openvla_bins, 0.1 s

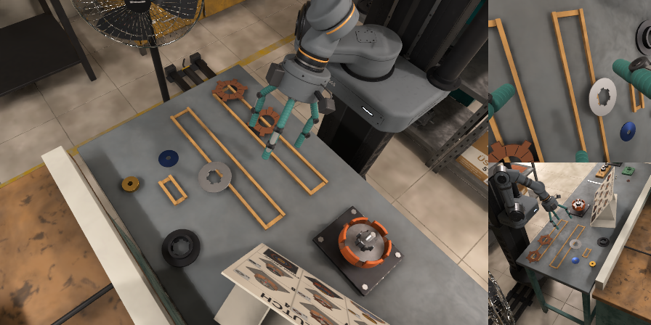R 64 -48 767, -32 74 59, -27 52 -81, 124. Base. Camera 752, 3 -52 -85

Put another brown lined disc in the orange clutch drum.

127 114 141 140 130 125 247 128 128 128
